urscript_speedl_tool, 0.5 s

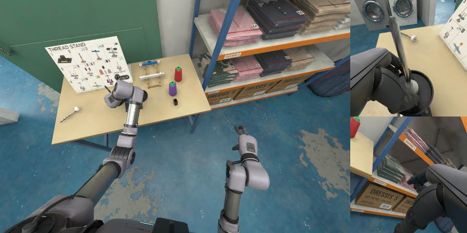R 326 620 140, 13 90 41, 19 -43 89, 96, tips 15 -12 123, 26 105 124, 5 106 125, -11 40 66, -27 38 59. L -367 628 392, -11 89 45, 91 -9 41, 13, tips 15 -27 123, 22 -67 125, 5 -44 73, -11 -40 65, -27 -38 59. Base. Head 9 67. Camera 739, 0 92 40, 100 0 0

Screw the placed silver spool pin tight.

speedl(in_tool([0.000, 0.000, 0.000, 0.00, 0.00, 0.00]), a=5) # right
rq_move(0) # right
set_thumb([0.000, 0.000, 0.000]) # right
set_index([0.000, 0.000, 0.000]) # right
set_middle([0.000, 0.000, 0.000]) # right
set_ring([0.000, 0.000, 0.000]) # right
set_little([0.000, 0.000, 0.000]) # right
speedl(in_tool([0.005, -0.010, 0.002, -0.77, -0.13, 1.50]), a=5) # left
rq_move(255) # left
set_thumb([0.000, -0.011, -0.003]) # left
set_index([-0.002, 0.010, -0.004]) # left
set_middle([0.000, 0.000, -0.009]) # left
set_ring([0.000, 0.000, -0.009]) # left
set_little([0.000, 0.000, -0.006]) # left
set_base([0.000, 0.000, 0.000])
set_head([0.00, 0.00])
